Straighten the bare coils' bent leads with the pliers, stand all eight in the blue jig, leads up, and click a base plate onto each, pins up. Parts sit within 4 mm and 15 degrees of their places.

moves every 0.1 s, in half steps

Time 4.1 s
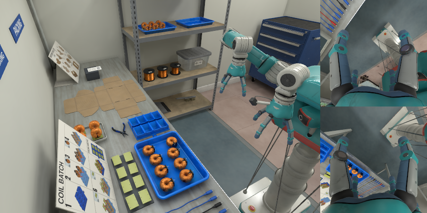C536 R589627462500600500546500411126t500427623i572500623m500572623r428500623e598587532 L601625385500600500454500589126t500573623i573500623m500427623r427500623e651587334

R503498501 L503498501
R500498500
R496498497497502504500
R492500493494508506500
R486504487490512508500
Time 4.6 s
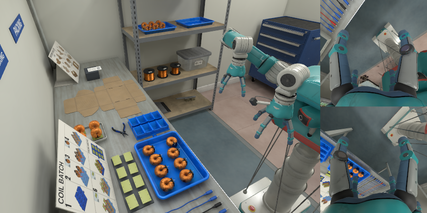C536 R588627461499600499545500411126t500427623i572500623m500572623r428500623e598587533 L602625385500600500454500589126t500573623i573500623m500427623r427500623e651587334

R478506480486516512500
R469506476482520517500
R462504473476524518500
R457502467470526521500 L501496502
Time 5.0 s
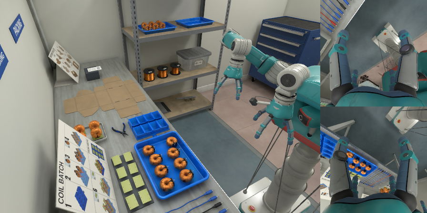C536 R581629456487598486531491406126t500427623i572500623m500572623r428500623e598588534 L602625385500600500454500589126t500573623i573500623m500427623r427500623e651587334

R452498463467528523500
R448492460462528523500e499518510
R447484458456528524500
R446476457452526524500
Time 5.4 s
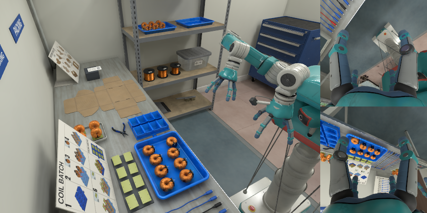C536 R570627446466587465515468406126t500427623i572500623m500572623r428500623e598591536 L601625385500600500454500589126t500573623i573500623m500427623r427500623e651586334

R451468456447522525500
R459460454443516525500
R469450456441510521500
R482444455439502518500
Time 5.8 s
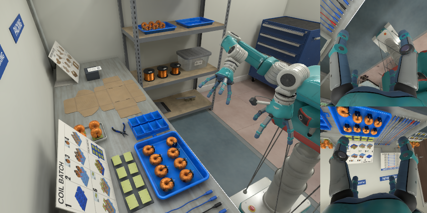C536 R560619435448560439512435425126t500427623i572500623m500572623r428500623e600594539 L601625385500600500454500589126t500573623i573500623m500427623r427500623e651586334

R499442457438494516500e510520518
R519442460441484514500
R537448464447472511500
R556458465457462510500
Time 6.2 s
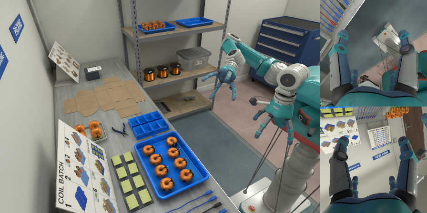C536 R563607426453524415525411461126t500427623i572500623m500572623r428500623e602597542 L601625385500600500454500589126t500573623i573500623m500427623r427500623e651587334

R570476466469454510500e505506509
R579494470480446513500e501502502
R588508474491440516500
R595514482499436519500e493500495
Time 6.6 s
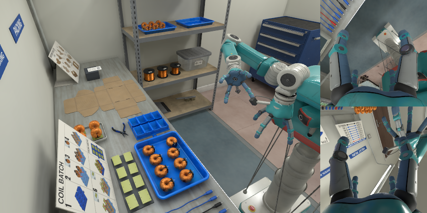C536 R581605419487507401542410488126t500427623i572500623m500572623r428500623e602598543 L601625385500600500454500589126t500573623i573500623m500427623r427500623e651586334

R600512491505434525500e491492489
R602512503511434528500e491490489
R600514516517434532500e491490487
R586522528526440534500
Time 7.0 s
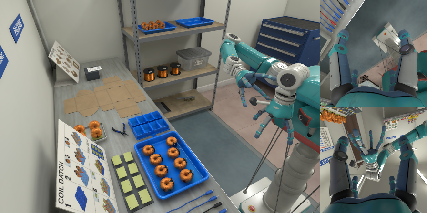C536 R600608419527513405558418505126t500427623i572500623m500572623r428500623e601596541 L601625385500600500454500589126t500573623i573500623m500427623r427500623e651586334

R569532537531446535500
R548540546538452536500
R526546552544460538500
R506548556547468540500
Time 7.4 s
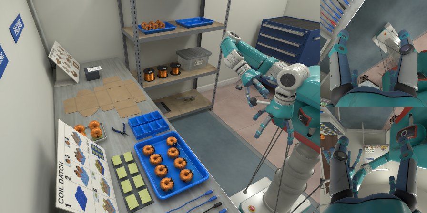C536 R614618430553550432576436512126t500427623i572500623m500572623r428500623e599593538 L601625385500600500454500589126t500573623i573500623m500427623r427500623e651587334

R487544560547476540500
R474538560548484537500
R464530559546492538500
R458520555544498538500
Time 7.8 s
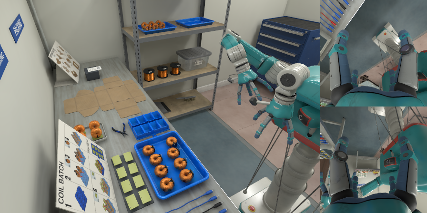C536 R608628444540583461591458504126t500427623i572500623m500572623r428500623e599590535 L601625385500600500454500589126t500573623i573500623m500427623r427500623e651587334

R454510553540502535500
R454502548536504533500
R456496545532506528500
R462492539526508527500
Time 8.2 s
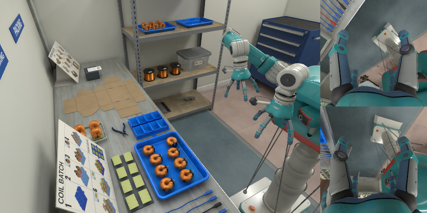C536 R597629455517597485598481493126t500427623i572500623m500572623r428500623e598587533 L601625385500600500454500589126t500573623i573500623m500427623r427500623e651587334

R467488532522508522500
R473488526518508520500
R479490521515506515500
R487492514509504509500
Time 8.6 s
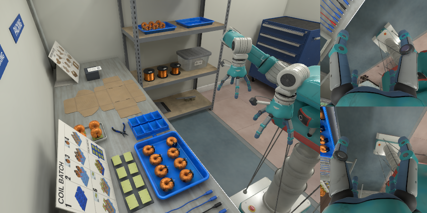C536 R590627461502600498599498486126t500427623i572500623m500572623r428500623e598586533 L601625385500600500454500589126t500573623i573500623m500427623r427500623e651587334

R495494507505502504500
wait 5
R503496501
hold
R503496501
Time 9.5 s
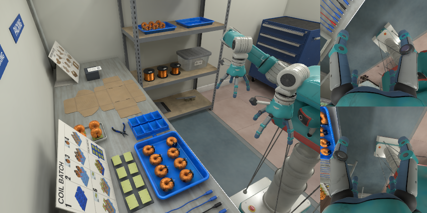C536 R589627462500600500599500485126t500427623i572500623m500572623r428500623e598586532 L601625385500600500454500589126t500573623i573500623m500427623r427500623e651587334

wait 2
B500500499
B500500495
B500500487
B500500478
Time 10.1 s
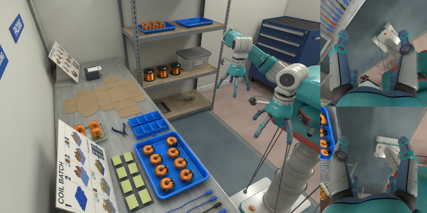C536 R589627463500600500599500484126t500427623i572500623m500572623r428500623e600586533 L601625386500600500455500590126t500573623i573500623m500427623r427500623e650587335

R505496504 B500499469
B500498462
R501498502 B500497455
R498498501500502500500 L498500501 B500496449
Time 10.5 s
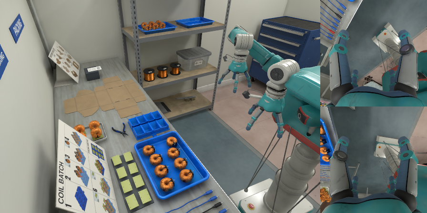C536 R594627473500600500596500473126t500427623i572500623m500572623r428500623e612586542 L598625395500600500465500594126t500573623i573500623m500427623r427500623e641587339

B500494443
R501498502 B500492438
B500490433
B501488429
